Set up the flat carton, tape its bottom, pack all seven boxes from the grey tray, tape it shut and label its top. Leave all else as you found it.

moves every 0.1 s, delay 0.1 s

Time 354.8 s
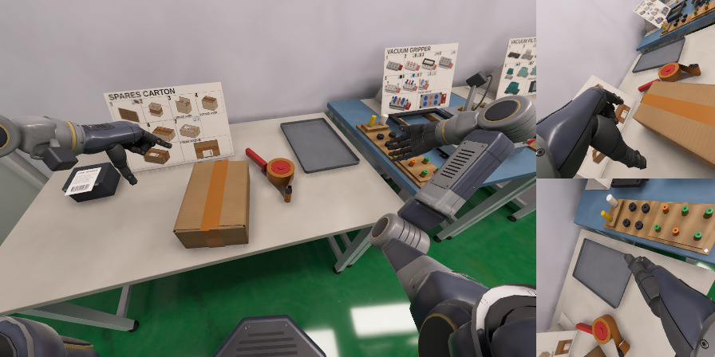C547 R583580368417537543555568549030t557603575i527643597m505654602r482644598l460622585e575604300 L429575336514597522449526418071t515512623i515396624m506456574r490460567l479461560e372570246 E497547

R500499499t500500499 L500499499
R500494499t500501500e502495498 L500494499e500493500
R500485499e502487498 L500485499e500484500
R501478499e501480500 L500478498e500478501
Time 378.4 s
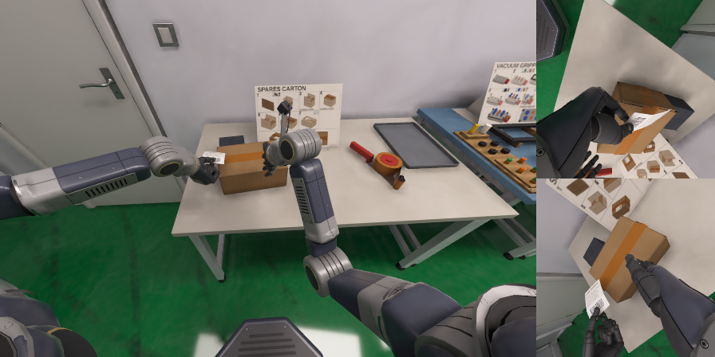C547 R482595363410536525544567559028t555604574i526641601m505653602r483642601l460623585e535619287 L452607371531526592508403524000t516457624i517446624m507455563r490457556l478458551e385554282 E497547

R501501503 B531502500
B539502500
B546502500
Ri500499500r500503496 B550502500
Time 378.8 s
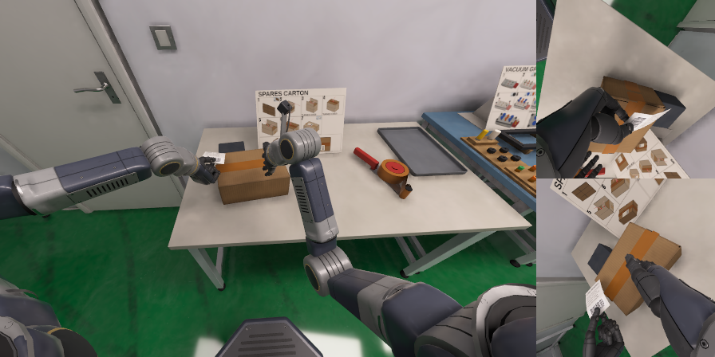C547 R482595363410536525544568559028t555604574i527641601m505653602r482642601l460623585e535618285 L452607371531526591508403525000t516457624i517446624m507455563r490457556l478458551e385554280 E497547

Ri500503496 B552502500
B551502500
B549502500
B544502500
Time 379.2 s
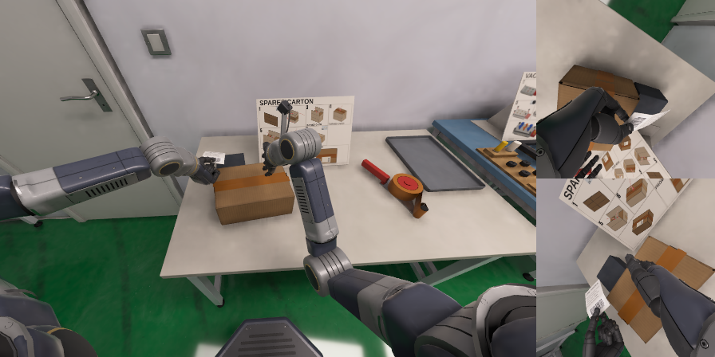C547 R482595363410536525544568559028t555604574i526640601m505653602r483642601l460623585e535618284 L452607371531526591508403525000t516457624i517446624m507455563r490457556l478458551e385553279 E497547

B537501500
Ri500499500 B529501500
Ri500503496 B519501500
hold
